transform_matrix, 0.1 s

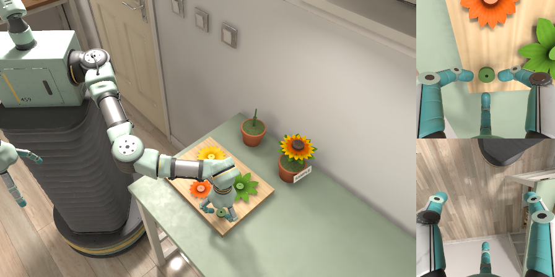R 450 44 302, 0 0 -100, 0 100 0, 142, tips 0 -82 147, 71 41 147, -71 41 147. L 430 629 54, 0 0 -100, -91 42 0, 47, tips 0 32 133, 27 -16 133, -27 -15 133. Base. Camera 986 568 1066, -66 2 -75, 3 100 0
right matrix: -1.000 0.000 -0.003 0.450 0.000 1.000 -0.001 0.044 0.003 -0.001 -1.000 0.302; gripper: 0.142; thumb: 0.000 -0.082 0.147; index: 0.071 0.041 0.147; middle: -0.071 0.041 0.147
left matrix: -0.417 -0.909 -0.003 0.430 -0.909 0.417 -0.001 0.629 0.002 0.002 -1.000 0.054; gripper: 0.047; thumb: 0.000 0.032 0.133; index: 0.027 -0.016 0.133; middle: -0.027 -0.015 0.133
base: 0.000 0.000 0.000

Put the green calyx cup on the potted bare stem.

right matrix: -1.000 0.000 -0.002 0.450 0.000 1.000 0.000 0.043 0.002 0.000 -1.000 0.302
left matrix: -0.416 -0.909 0.000 0.430 -0.909 0.416 0.000 0.629 0.000 0.000 -1.000 0.032; middle: -0.027 -0.016 0.133
